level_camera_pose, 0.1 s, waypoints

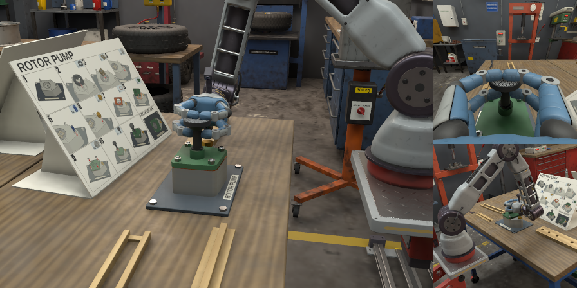R -37 262 814, -19 3 -98, -98 -3 19, 0, tips 18 -10 128, 18 5 127, -18 14 131, -18 -14 130. Base. Camera 405, 0 34 94, 100 -1 0
R491566454481503402402497519000t500500500i500500500m500500500r500500500 B500500500

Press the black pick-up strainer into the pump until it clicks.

R491568453481503402402498519001t500500499i500499499m500490495r500509495
